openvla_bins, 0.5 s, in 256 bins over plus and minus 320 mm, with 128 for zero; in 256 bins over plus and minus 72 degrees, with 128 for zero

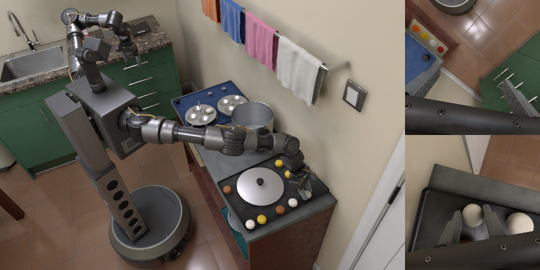R 467 261 1321, 44 80 41, -63 60 -50, 38. L -422 -442 1793, 12 71 69, -79 -35 51, 110. Base. Camera 1184, -12 -71 -69

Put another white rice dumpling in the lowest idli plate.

121 114 123 128 125 126 76 128 128 128 128 128 128 255 128 128 128
